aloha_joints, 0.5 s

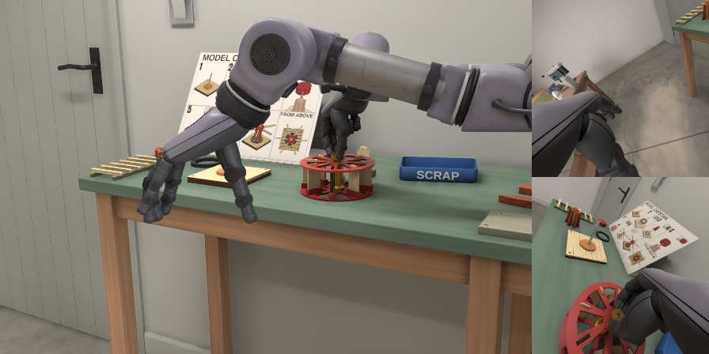R joints 12 -5 82 -36 -74 60, 521 -317 903, 0 0 -100, 57 -82 -1, 18, tips 16 30 124, 22 63 124, 5 63 125, -11 40 59, -27 38 54. L joints 19 -5 87 -5 -69 0, 589 235 947, 0 0 -100, -100 0 0, 96, tips 15 12 123, 26 -105 124, 5 -106 125, -16 -106 122, -40 -102 103. Torso joints 741. Base. Camera 297 950 1190, 27 -93 -25, -96 -28 -3
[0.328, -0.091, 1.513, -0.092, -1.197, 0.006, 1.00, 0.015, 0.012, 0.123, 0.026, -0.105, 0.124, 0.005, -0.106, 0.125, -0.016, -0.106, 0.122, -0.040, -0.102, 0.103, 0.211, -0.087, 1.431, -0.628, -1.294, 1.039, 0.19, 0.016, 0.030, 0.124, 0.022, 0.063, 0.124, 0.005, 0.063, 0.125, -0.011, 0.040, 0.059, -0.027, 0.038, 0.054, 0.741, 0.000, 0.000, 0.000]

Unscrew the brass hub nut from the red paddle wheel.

[0.328, -0.092, 1.514, -0.094, -1.196, 0.006, 1.00, 0.015, 0.012, 0.123, 0.026, -0.105, 0.124, 0.005, -0.106, 0.125, -0.016, -0.106, 0.122, -0.040, -0.102, 0.103, 0.109, 0.181, 1.664, 0.263, -1.131, -0.122, 0.04, 0.016, 0.038, 0.121, 0.022, 0.060, 0.124, 0.005, 0.059, 0.123, -0.012, 0.042, 0.057, -0.027, 0.040, 0.052, 0.741, 0.000, 0.000, 0.000]
